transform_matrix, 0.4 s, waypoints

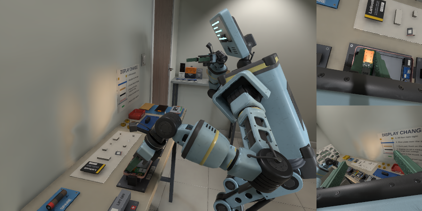R 416 -36 369, 50 86 -7, 85 -51 -11, 110. L 338 647 49, 56 17 -81, 30 -95 0, 24. Base. Camera -43 1112 459, 50 -81 -30, -85 -53 4
right matrix: 0.134 0.853 0.504 0.416 0.002 -0.509 0.861 -0.036 0.991 -0.114 -0.070 0.369; gripper: 0.110
left matrix: 0.775 0.299 0.556 0.338 0.244 -0.954 0.173 0.647 0.582 0.002 -0.813 0.049; gripper: 0.024
base: 0.000 0.000 0.000

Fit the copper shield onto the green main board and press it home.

left matrix: 0.776 0.299 0.556 0.339 0.245 -0.954 0.172 0.648 0.582 0.002 -0.813 0.052; gripper: 0.025
